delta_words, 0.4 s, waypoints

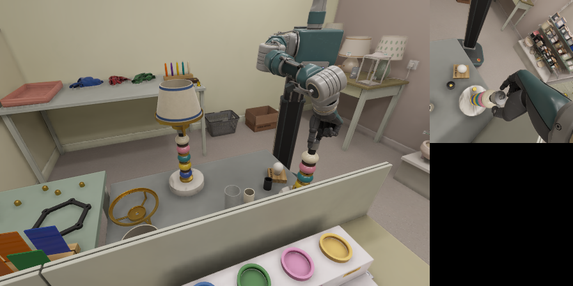R 324 361 594, -10 99 -12, 71 15 69, 28, tips 15 17 124, 15 77 126, 6 43 74, -10 40 66, -21 39 60. Base. Camera 659, -1 52 86, 100 1 0

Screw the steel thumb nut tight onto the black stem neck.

R left 1 up 1 ccw 48 close 11t500510500i500490500m500501499r500500500l500500500 B500500500
